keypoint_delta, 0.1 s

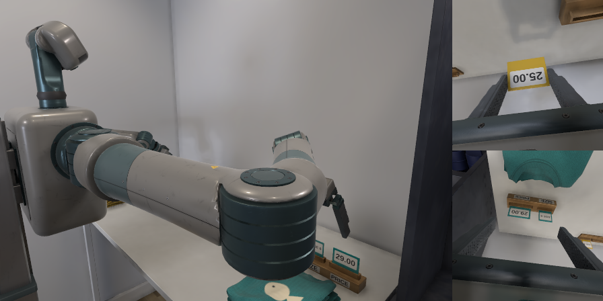R 242 362 708, 39 85 35, -67 0 74, 128. L -265 438 1500, 53 71 46, -66 0 75, 79. Base. Camera 582, 0 22 98, 100 2 0

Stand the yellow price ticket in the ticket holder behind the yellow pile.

R500500500500500500500500500 L452500531502500496496500503 B500500500
